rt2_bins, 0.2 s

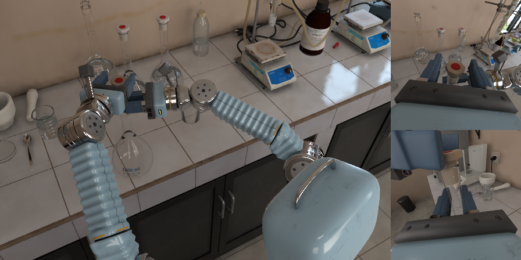R 574 156 273, 40 91 -6, 92 -40 0, 26. L 570 148 355, 78 -61 -17, -62 -79 0, 60. Camera -173 334 939, 61 -33 -72, -48 -88 0

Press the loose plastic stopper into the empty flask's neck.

0 128 128 128 128 128 128 91 120 134 131 128 128 128 92
